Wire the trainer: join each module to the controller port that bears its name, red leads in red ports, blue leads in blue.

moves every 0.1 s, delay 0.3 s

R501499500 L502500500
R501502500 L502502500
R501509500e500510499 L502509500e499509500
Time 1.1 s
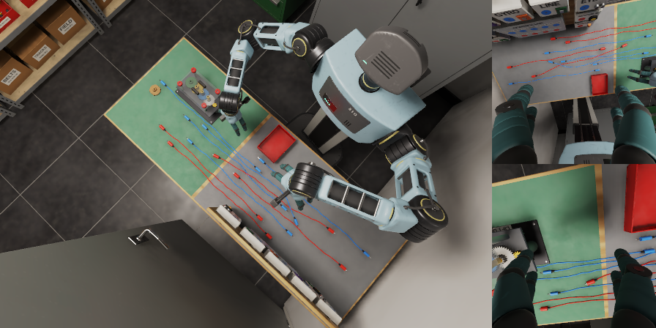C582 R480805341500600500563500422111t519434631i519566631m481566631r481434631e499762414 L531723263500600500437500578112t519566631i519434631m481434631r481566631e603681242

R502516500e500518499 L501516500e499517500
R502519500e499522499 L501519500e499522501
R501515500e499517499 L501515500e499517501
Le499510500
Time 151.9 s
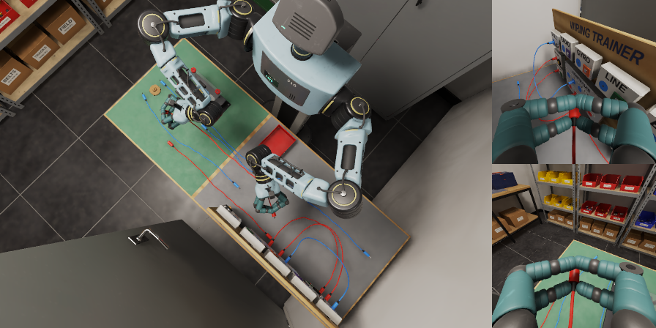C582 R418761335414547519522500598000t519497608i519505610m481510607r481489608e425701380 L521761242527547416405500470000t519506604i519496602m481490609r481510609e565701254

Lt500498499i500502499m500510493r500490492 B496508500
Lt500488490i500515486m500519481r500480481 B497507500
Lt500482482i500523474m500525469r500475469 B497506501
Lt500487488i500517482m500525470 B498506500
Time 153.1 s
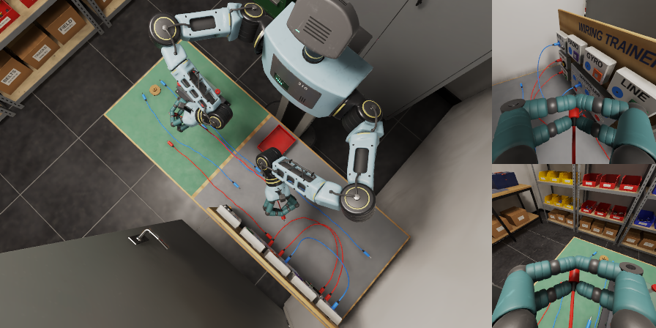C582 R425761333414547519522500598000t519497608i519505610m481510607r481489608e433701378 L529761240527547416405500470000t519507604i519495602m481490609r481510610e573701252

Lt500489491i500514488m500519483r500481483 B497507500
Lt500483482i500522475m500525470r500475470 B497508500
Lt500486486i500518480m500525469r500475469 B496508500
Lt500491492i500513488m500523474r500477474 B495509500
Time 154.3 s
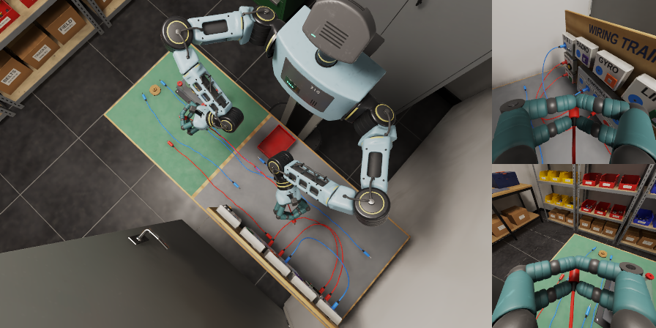C582 R435761330414547519522500598000t519497608i519505610m481510607r481489608e443701375 L539761237527547416405500470000t519508605i519494602m481490609r481510610e583701249

Lt500483483i500522476m500525471r500475470 B498505500
Lt500487487i500518480m500525469r500475469 B498503500
Lt500491492i500513487m500523474r500477474
Lt500494495i500510491m500521479r500479479 B499501500
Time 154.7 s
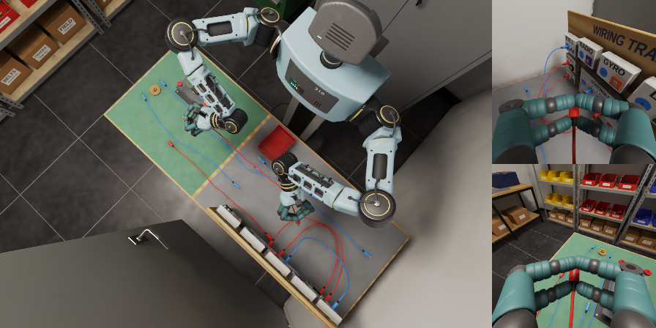C582 R439761329414547519522500598000t519497608i519505610m481510607r481489608e446701374 L542761236527547416405500470000t519506604i519495602m481490609r481510610e586701248

Lt500497497i500506495m500518484r500482484
Lt500500499i500502498m500514488r500486488 B499502500
Lt500502501i500498501m500510492r500490492 B499504501
Lt500505503i500493504m500505496r500495496 B498506500
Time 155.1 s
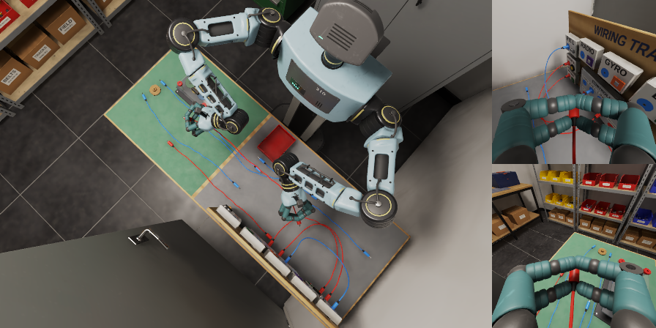C582 R439761329414547519522500598000t519497608i519505610m481510607r481489608e447701374 L543761236527547416405500470000t519505604i519496602m481490609r481510610e587701248

Lt500505504i500492505m500503498r500497498 B497506500
Lt500502502i500496503m500504497r500496497 B496507500
Lt500492494i500511492m500515487r500485487 B496508500
Lt500484486i500521480m500523476r500477475 B496509500
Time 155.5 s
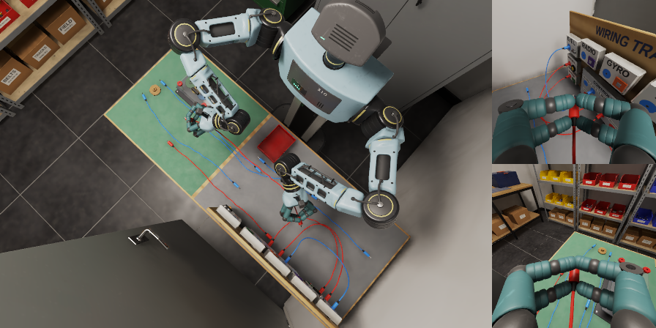C582 R441761328414547519522500598000t519497608i519505610m481510607r481489608e448701373 L545761235527547416405500470002t519510606i519492604m481490609r481510610e589701247

Lt500484485i500522477m500525470r500475469 B496509500
Lt500489491i500515486m500524473r500476472 B495509500
Lt500492494i500511490m500522478r500478477 B495509500
Lt500495496i500508493m500519482r500481482 B496509500
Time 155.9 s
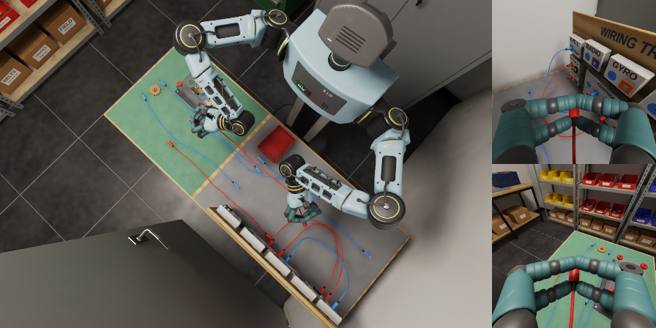C582 R445761327414547519522500598000t519497608i519505610m481510607r481489608e452701372 L549761234527547416405500470000t519506604i519496602m481490609r481510610e592701246

Lt500498498i500504496m500515486r500484486 B496509500
Lt500501500i500500499m500511491r500488491 B496508500
Lt500503502i500496503m500507495r500493495 B497507501
Lt500506504i500492505m500503498r500497498 B498506501
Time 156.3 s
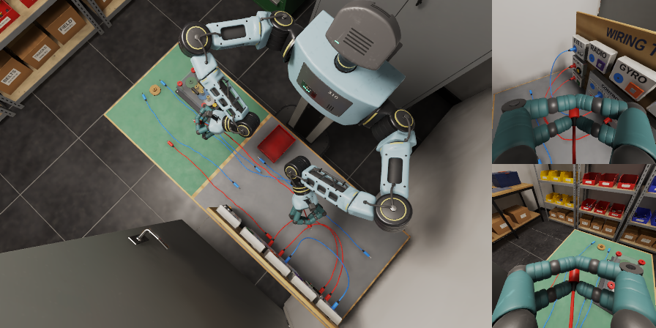C582 R449761326414547519522500598000t519497608i519505610m481510607r481489608e456701371 L553761233527547416405500470000t519506604i519496602m481490609r481510610e596701245

B498505500
Lt500497498i500503498m500510493r500490492 B498503499
Lt500487489i500516485m500519481r500480481
Lt500482482i500523474m500525469r500475469 B499501500
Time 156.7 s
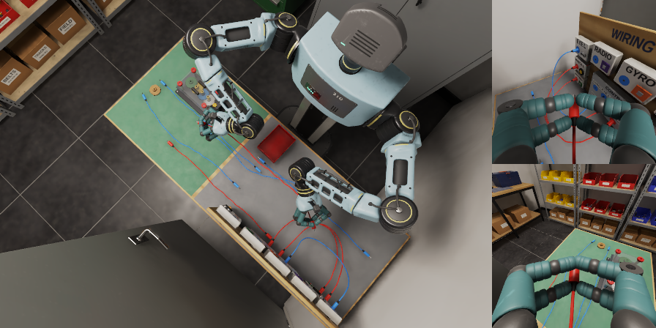C582 R452761325414547519521500598000t519497608i519505610m481510607r481489608e460701370 L556761232527547416405500470004t519511607i519491605m481490609r481511610e600701244

Lt500487489i500517482m500525470
Lt500491492i500513488m500523475r500477474 B499502500
Lt500494495i500509492m500520480r500479479 B499503500
Lt500497497i500506495m500517484r500482484 B498505500
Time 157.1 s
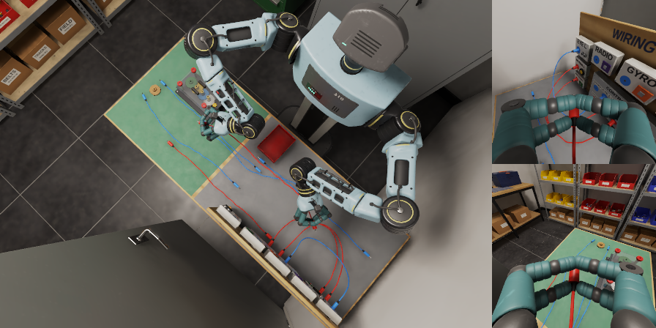C582 R453761325414547519522500598000t519497608i519505610m481510607r481489608e461701370 L557761232527547416405500470000t519505604i519496602m481490609r481510610e601701244

Lt500500499i500502499m500514489r500486489 B497506500
Lt500503502i500497502m500509493r500490493 B497507500
Lt500505504i500493505m500505497r500495497 B497507501
Lt500505504i500492505m500503498r500497498 B496508501
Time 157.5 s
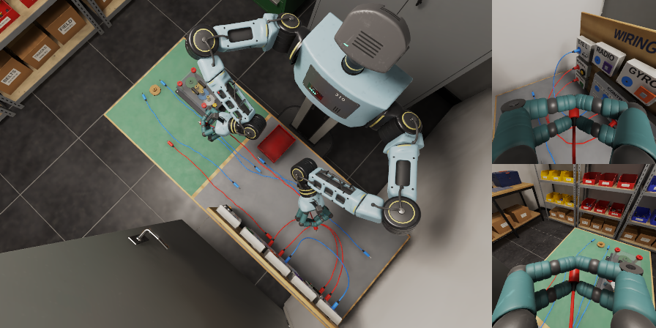C582 R455761324414547519522500598000t519497608i519505610m481510607r481489608e462701369 L558761231527547416405500470000t519506604i519496602m481490609r481510610e602701243

Lt500498499i500502499m500510493r500490493 B495508500
Lt500488490i500515486m500519481r500480481 B496509499
Lt500483482i500523474m500525469r500475469 B496509500
Lt500488488i500517481m500525470 B495510500
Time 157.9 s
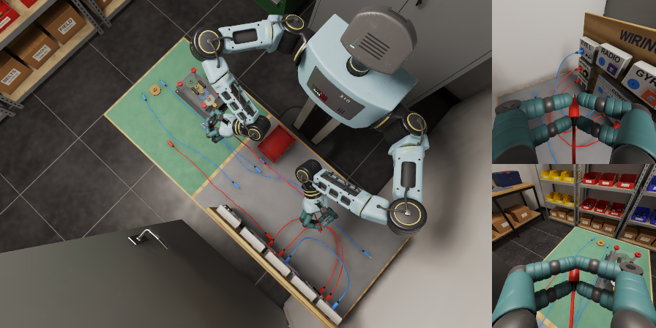C582 R458761323414547519521500598000t519497608i519505610m481510607r481489608e465701368 L562761230527547416405500469006t519511608i519489606m481490609r481510610e606701242

Lt500491492i500513488m500523475r500477474 B495510500
Lt500494495i500509492m500520480r500479479 B496509500
Lt500497497i500505495m500517484r500482484 B496508501
Lt500500499i500501499m500514489r500486489 B496508500
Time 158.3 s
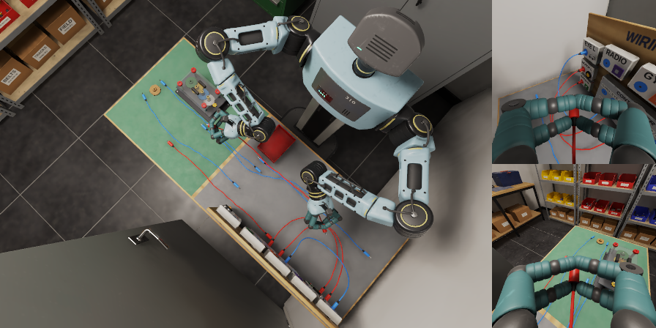C582 R463761322414547519522500598000t519497608i519505610m481510607r481489608e470701367 L566761229527547416405500470000t519505604i519496602m481490609r481510610e610701241

Lt500503502i500497502m500509493r500490493 B496508500
Lt500505504i500493505m500505497r500495497 B497507500
Lt500506504i500492505m500503498r500497498 B497506500
Lt500498499i500502499m500510492r500490492 B498504500
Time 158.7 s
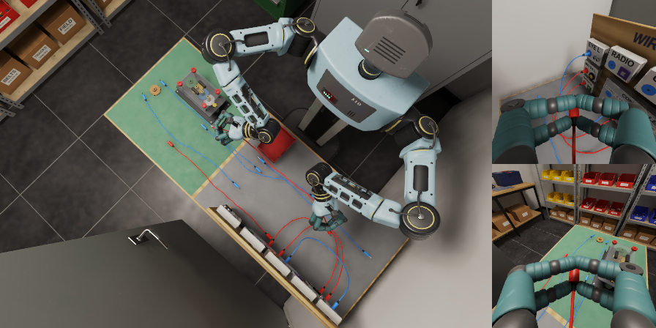C582 R467761321414547519521500598000t519497608i519505610m481510607r481489608e474701366 L570761228527547416405500470000t519507604i519495602m481490609r481510610e614701240

Lt500488490i500515486m500519481r500480481 B498503500
Lt500482482i500523474m500525469r500475469 B499502500
Lt500488488i500517482m500525470r500475470
Lt500492493i500512489m500523475r500477475 B500501500
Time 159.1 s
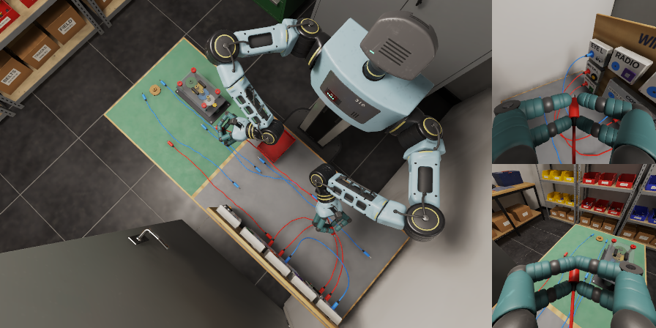C582 R469761320414547519521500598000t519497608i519505610m481510607r481489608e476701365 L573761227527547416405500469002t519509606i519491605m481490609r481510610e617701239

Lt500495495i500509492m500520480r500480479 B499504500
Lt500497498i500505496m500517485r500483485 B497506500
Lt500501500i500501499m500513489r500487489 B496507500
Lt500503502i500497502m500509493r500491493 B496507500
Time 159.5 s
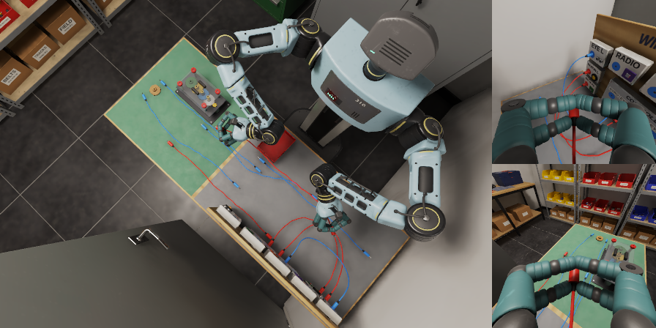C582 R470761320414547519521500598000t519497608i519505610m481510607r481489608e477701365 L573761227527547416405500469000t519505604i519496602m481490609r481510610e617701239

Lt500505504i500493505m500504497r500496497 B497507500
Lt500505504i500492505m500503498r500497498 B498505500
Lt500497498i500503498m500511491r500489491
Lt500488489i500516485m500520480r500480480
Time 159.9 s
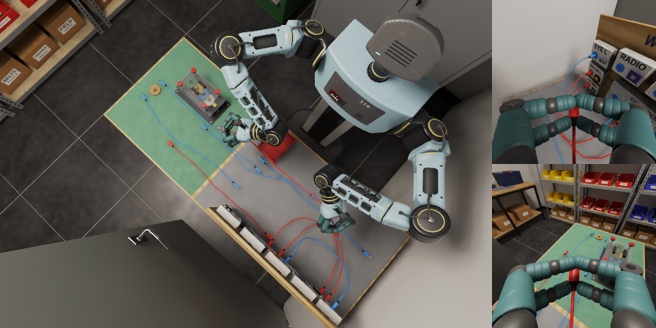C582 R473761319414547519521500598000t519497608i519505610m481510607r481489608e480701364 L577761226527547416405500470000t519508605i519494603m481490609r481510610e620701238

Lt500483482i500522474m500525469r500475468
L500499502t500488488i500517482r500475469
Lt500491492i500512488m500523474r500477474
Lt500494495i500509492m500520480r500479479
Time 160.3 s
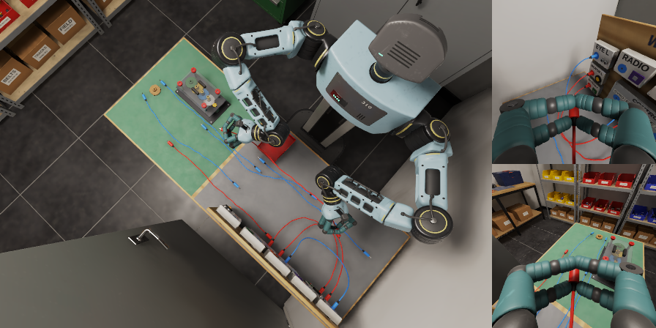C582 R474761318414547519521500598000t519497608i519505610m481510607r481489608e481701363 L578761225527547416405500469000t519506604i519496601m481490609r481510610e622701238

Lt500497497i500505495m500517484r500482484
Lt500500499i500501499m500514489r500486489
Lt500503502i500497502m500509493r500490493
Lt500505504i500493505m500505497r500495497
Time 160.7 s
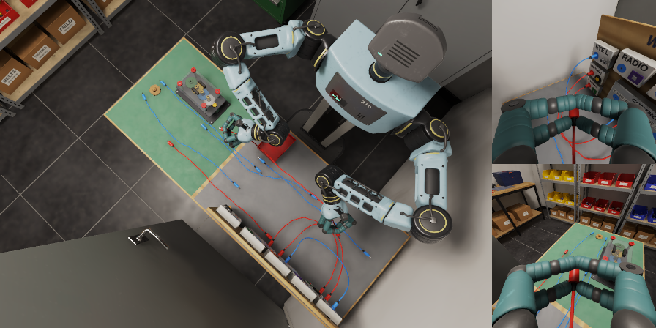C582 R474761319414547519521500598000t519497608i519505610m481510607r481489608e481701363 L578761226527547416405500470000t519506604i519496602m481490609r481510610e622701238

Lt500505504i500492505m500503498r500497498
Lt500498499i500502499m500510492r500490492
Lt500488490i500515486m500519481r500480481
Lt500483482i500523474m500525469r500475468
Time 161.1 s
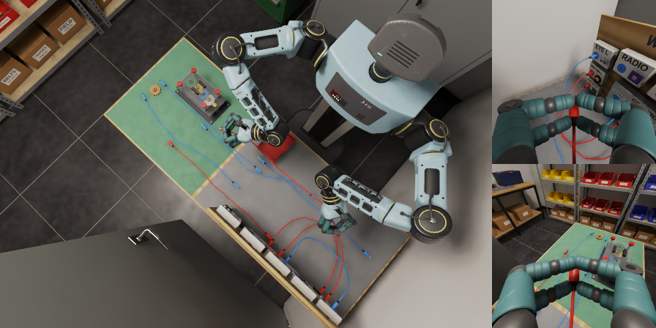C582 R474761319414547519521500598000t519497608i519505610m481510607r481489608e481701363 L577761225527547416405500470002t519510607i519492605m481490610r481510610e622701238

Lt500487487i500517481
Lt500491491i500513487m500524473r500476472
Lt500494494i500510491m500521478r500479478
Lt500497497i500506495m500518483r500482483
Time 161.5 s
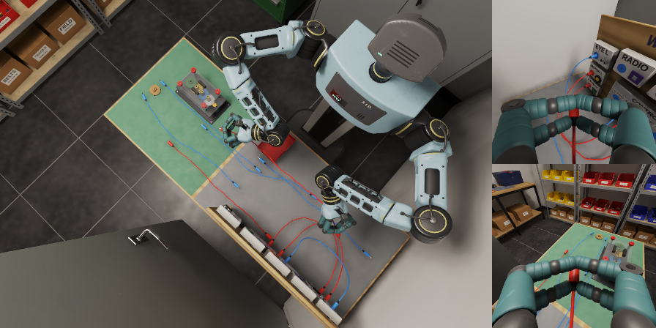C582 R474761319414547519521500598000t519497608i519505610m481510607r481489608e481701363 L578761225527547416405500470000t519505604i519496601m481490609r481510610e622701238

R501500500 L501500500t500499499i500502498m500515487r500485487
R504505494500496500500e504496491 L499505498500503500500t500502501i500498501m500511492r500489491
R507512486500492500500e507494483 L497511495500507500500t500505503i500494504m500506495r500494495
R511521475500487500500e509499475 L495520491500513500500t500506504i500492505m500503498r500497498
R515528466500482500500 L493527487500517500500t500500501i500499501m500508494r500492494
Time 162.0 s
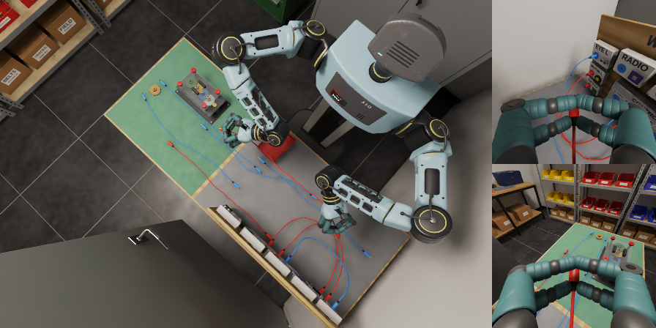C582 R474761319414547519521500598000t519497608i519505610m481510607r481489608e481701363 L577761225527547416405500470000t519507604i519495602m481490609r481510610e622701238

R519533460500478500500 L492533484500520500500t500490493i500513490m500518484r500482484
R520536457500476500500e509520472 L491535483500522500500t500483484i500522477m500524472r500476471
R521537455499475499500t500515485i500477472m500479479r500521478 L490536484500523500500t500486486i500519480m500525469r500475469e516515495
R521538455499475499500t500512488i500480477m500482483r500518482 L490536484500523500500t500490492i500513488m500523474r500476474e523524494
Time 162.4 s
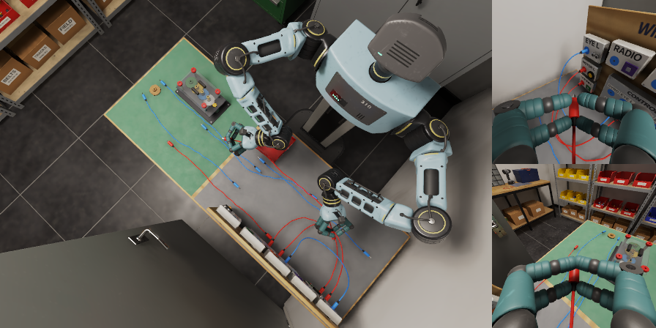C582 R477769309412546505506500600000t519497608i519505610m481510607r481489608e484700356 L575768222514547413401500484003t519510607i519491605m481490609r481510610e623702237

R521538455499475499500t500509491i500484482m500485488r500515487 L490536484501523500500t500493494i500510491m500521478r500479478e528530495
R522538455500475500500t500506493i500488486m500489491r500512490e511525480 L490537484500523500500t500496497i500506495m500518483r500482483e532531495
R522538455500475500500t500503496i500492491m500493495r500508494 L490537484500524501500t500499499i500502498m500514488r500485488
R522538455500474499500t500500499i500497497m500498499r500503498 L490536484500524501500t500502501i500498501m500510492r500489492
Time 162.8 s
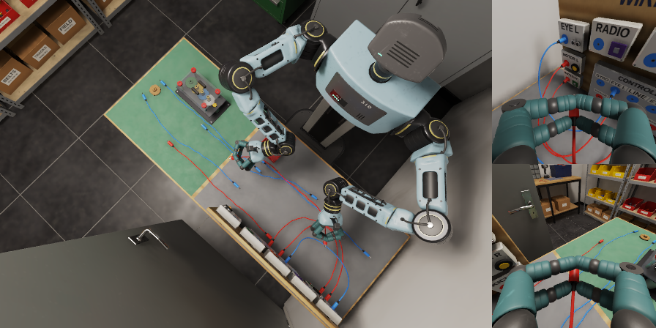C582 R484782293414547481478500598000t519497608i519506610m481510607r481489608e488707346 L571781215492547412400500509000t519505604i519496602m481490609r481510610e627707236

R522538456499474499500t500498500i500501499m500501500r500500499e504541498 L490536484500523501500t500505503i500494504m500506496r500494496e530529502
R522538456499474499500r500500499e503542500 L489536485500523500500t500506504i500492505m500503498r500497498e532534505
R520538457499475500500r500500499e505543502 L490536484500523500500t500501500i500498501m500508494r500492494e529534506
R518538458499476500500t500499500r500500501e511534496 L490536484500522500500t500491492i500512489m500518483r500482483e516525505
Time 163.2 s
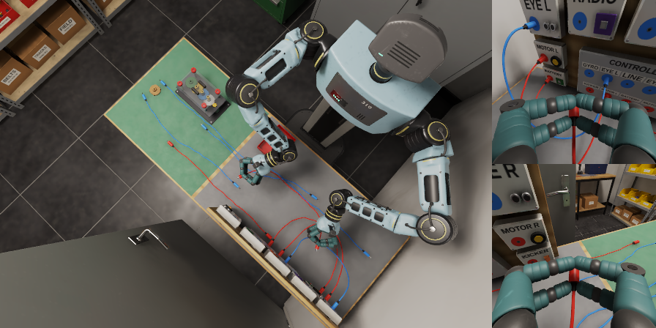C582 R492795277423547457451499587000t519495607i519506609m481511608r481489608e493715338 L566794209468547417407500536000t519508605i519494602m481490609r481510610e636716235

R512539460500479500500t500502498i500494496m500495497r500505498e514532495 L489538483500519500500t500483484i500521477m500524472r500476471e501522503
R505539464500483499500t500498501i500501501m500497501r500503502e514534498 L486539482500515500500t500485487i500519480m500525469r500475469e492525504
R496537469500489499500m500497502r500503502e515533499 L482537482500510500500t500490492i500513489m500523474r500476474e483526504
R489533476m500498503r500503503 L479533484t500493494i500510492m500521478r500479478
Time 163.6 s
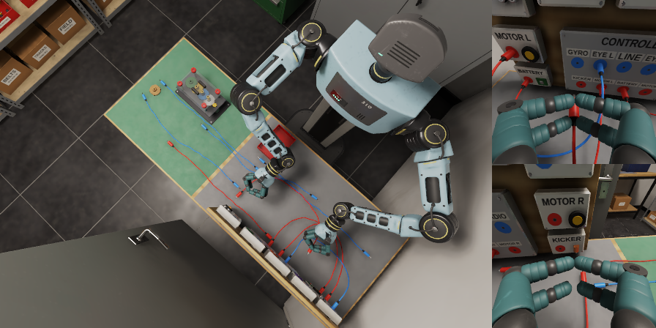C582 R499808261437547438429500571000t519493607i519507608m481511607r481490607e495729337 L562807204449547428418500558000t519507604i519496601m481490609r481510610e644726236

R486525482499497500500t500500501i500500501m500496502r500504501 L480524487t500495497i500508495m500518483r500482483
R487517487t500501497i500495495m500494495r500507495 L483516490500501500500t500489491i500515487m500524473r500476472
R490509492t500509491i500484484m500484484r500516483 L488508493t500487488i500517484m500525469r500475469
R493504495t500515484i500478473m500478472r500522471 L493503496t500486488i500518484
